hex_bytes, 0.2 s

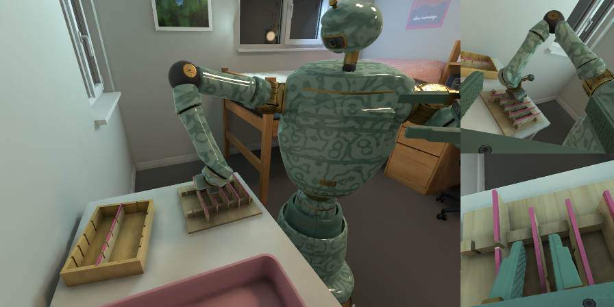R -93 470 686, -25 70 67, 94 -1 35, 26. L 328 111 387, -89 7 44, 41 -28 87, 110. Base. Camera 520, -1 44 90, 100 1 0

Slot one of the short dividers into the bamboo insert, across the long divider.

7FB8098088018087FEFFF800800800800800800000800800800
